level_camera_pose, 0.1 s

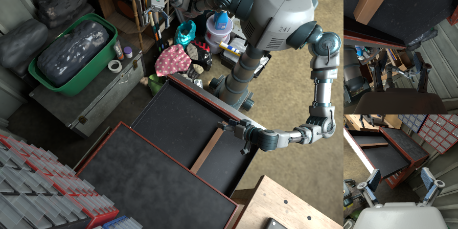R -61 870 755, 7 25 -96, -89 -43 -18, 96. L 255 997 315, -55 66 51, -83 -45 -32, 66. Base. Camera 2055, 1 94 34, 100 -1 0
R485717439507525404411457482096 L564749329445566551417455468066 B500500500

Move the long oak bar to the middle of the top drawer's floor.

R485717439507526404411457482096 L563752328451575545413454481066
